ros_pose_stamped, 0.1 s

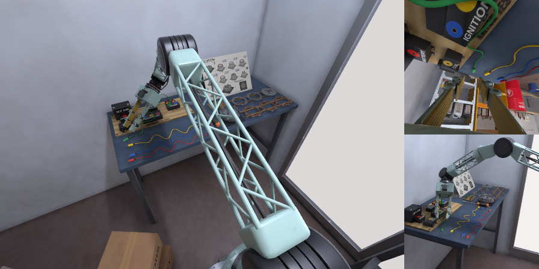R 949 186 79, -31 73 -60, -92 -40 -1, 46. Base. Camera 54 173 744, 65 -33 -68, -45 -89 0
pose: {position: {x: 0.9486, y: 0.1856, z: 0.0795}, orientation: {x: -0.751, y: 0.488, z: 0.370, w: 0.249}}
gripper: {position: 0.0456}
base: {forward: 0.0000, left: 0.0000, turn_left: 0.000}

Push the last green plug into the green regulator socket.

pose: {position: {x: 0.9469, y: 0.1910, z: 0.0685}, orientation: {x: -0.739, y: 0.493, z: 0.381, w: 0.256}}
base: {forward: -0.0001, left: 0.0000, turn_left: 0.000}
